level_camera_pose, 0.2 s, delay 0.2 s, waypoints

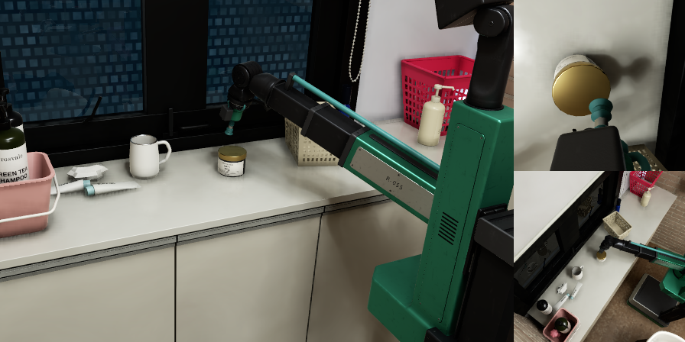R -44 631 1605, -23 96 18, -52 -28 81, 40. Camera 752, 2 42 91, 100 -6 0
R489658651477596518448472581040

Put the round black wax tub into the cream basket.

R492660650478596517448473581040
